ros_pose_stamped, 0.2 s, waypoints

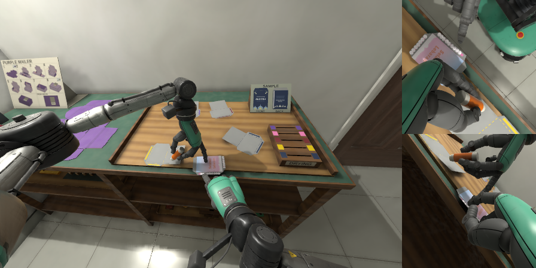R 387 74 771, 38 14 -92, 71 59 38, 0, tips 33 78 95, 29 110 121, 5 40 64, -10 38 59, -22 37 55. L 464 228 825, -22 59 -78, 10 81 58, 12, tips 15 -31 124, 21 -59 127, 4 -58 126, -20 -144 98, -20 -37 55. Base. Head 18 29. Camera 190 28 1204, 69 27 -67, 30 -95 -7
right_pose: {position: {x: 0.3874, y: 0.0741, z: 0.7708}, orientation: {x: 0.426, y: 0.881, z: 0.148, w: 0.143}}
right_gripper: {position: 0.0000}
right_thumb: {thumb_x: 0.0326, thumb_y: 0.0778, thumb_z: 0.0946}
right_index: {index_x: 0.0289, index_y: 0.1095, index_z: 0.1213}
right_middle: {middle_x: 0.0052, middle_y: 0.0401, middle_z: 0.0640}
right_ring: {ring_x: -0.0096, ring_y: 0.0379, ring_z: 0.0588}
right_little: {little_x: -0.0217, little_y: 0.0372, little_z: 0.0548}
left_pose: {position: {x: 0.4644, y: 0.2278, z: 0.8249}, orientation: {x: -0.011, y: -0.942, z: -0.311, w: 0.122}}
left_gripper: {position: 0.0119}
left_thumb: {thumb_x: 0.0154, thumb_y: -0.0314, thumb_z: 0.1239}
left_index: {index_x: 0.0211, index_y: -0.0591, index_z: 0.1269}
left_middle: {middle_x: 0.0040, middle_y: -0.0576, middle_z: 0.1256}
left_ring: {ring_x: -0.0198, ring_y: -0.1444, ring_z: 0.0976}
left_little: {little_x: -0.0204, little_y: -0.0373, little_z: 0.0547}
base: {forward: 0.0000, left: 0.0000, turn_left: 0.000}
head: {pan: 0.315, tilt: 0.511}

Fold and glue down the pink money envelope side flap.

right_pose: {position: {x: 0.3880, y: 0.0743, z: 0.7705}, orientation: {x: 0.426, y: 0.881, z: 0.148, w: 0.143}}
right_thumb: {thumb_x: 0.0325, thumb_y: 0.0777, thumb_z: 0.0947}
right_index: {index_x: 0.0289, index_y: 0.1096, index_z: 0.1213}
right_middle: {middle_x: 0.0052, middle_y: 0.0397, middle_z: 0.0640}
right_ring: {ring_x: -0.0097, ring_y: 0.0380, ring_z: 0.0587}
right_little: {little_x: -0.0221, little_y: 0.0368, little_z: 0.0555}
left_pose: {position: {x: 0.4639, y: 0.2311, z: 0.8225}, orientation: {x: -0.005, y: -0.936, z: -0.329, w: 0.126}}
left_gripper: {position: 0.0000}
left_thumb: {thumb_x: 0.0165, thumb_y: -0.0429, thumb_z: 0.1207}
left_index: {index_x: 0.0206, index_y: -0.0507, index_z: 0.1239}
left_middle: {middle_x: 0.0041, middle_y: -0.0529, middle_z: 0.1233}
left_ring: {ring_x: -0.0219, ring_y: -0.1397, ring_z: 0.1023}
left_little: {little_x: -0.0202, little_y: -0.0367, little_z: 0.0553}
base: {forward: -0.0003, left: 0.0007, turn_left: 0.000}
head: {pan: 0.305, tilt: 0.512}
